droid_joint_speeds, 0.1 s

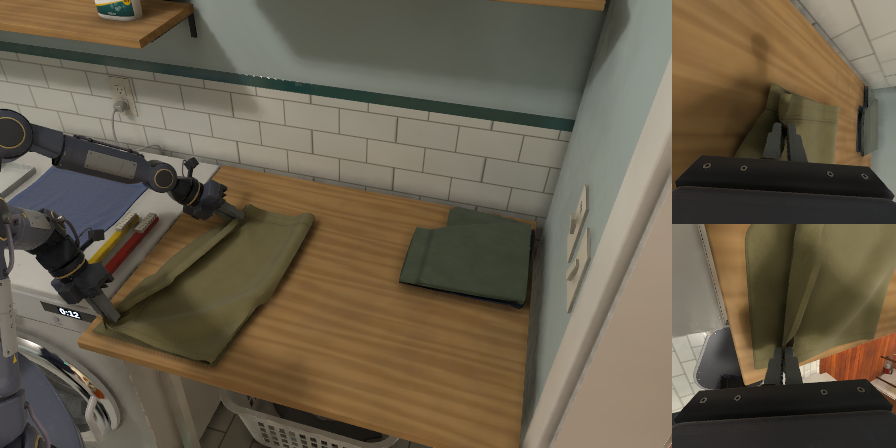R joints -65 55 -8 95 -27 64 45, 330 97 37, 21 -35 -91, 47 -78 41, 3. L joints 15 50 15 78 -15 12 36, 709 201 32, 65 -29 -70, 40 -66 64, 8. Torso joints 478. Base. Camera 157 -798 927, 51 58 -64, 75 -67 -1

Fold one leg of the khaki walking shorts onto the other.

[0.03, -0.01, 0.03, -0.02, 0.03, -0.01, -0.03, 0.89, 0.03, -0.02, 0.01, 0.03, 0.00, -0.03, -0.01, 0.84, 0.000, 0.000, 0.000, 0.00]
